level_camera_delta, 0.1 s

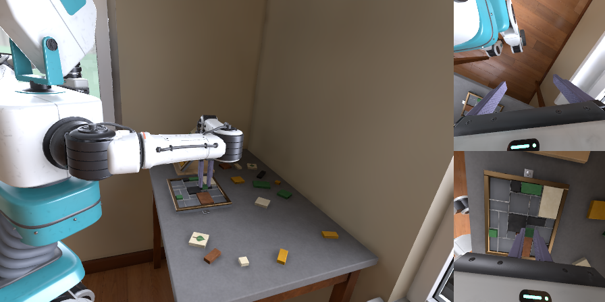R -47 492 911, 0 100 -1, 93 0 36, 23. L -537 276 897, 0 100 0, -84 0 54, 128. Base. Camera 548, 3 35 94, 100 -9 0

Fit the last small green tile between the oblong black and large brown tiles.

R501503501501500500491 L500500500 B500500500
